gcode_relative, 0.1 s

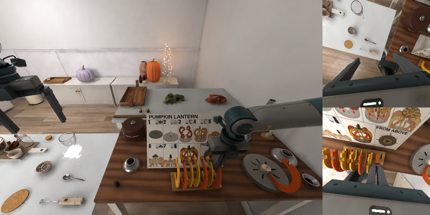R 427 -212 146, 0 0 -100, 12 -99 0, 5. L 419 473 351, 0 0 -100, 48 -88 0, 128. Base. Camera 143 8 636, 82 6 -56, 8 -100 0

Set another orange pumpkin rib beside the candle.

T1 G91 G1 X0.6 Y-1.1 Z10.2 A0.0 B0.0 C0.0 S0.3
